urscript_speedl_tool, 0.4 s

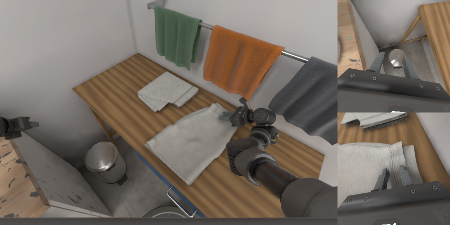R 300 679 505, -57 65 51, 66 -1 75, 33. L -605 560 359, -21 82 54, 93 0 36, 50. Base. Head 0 52. Camera 1519, 0 79 61, 100 0 0

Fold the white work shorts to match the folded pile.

speedl(in_tool([0.000, -0.012, 0.000, 0.00, -0.01, -0.01]), a=5) # right
rq_move(204) # right
speedl(in_tool([0.000, 0.000, 0.000, 0.00, 0.00, 0.00]), a=5) # left
rq_move(138) # left
set_base([0.000, 0.000, 0.000])
set_head([0.00, 0.00])
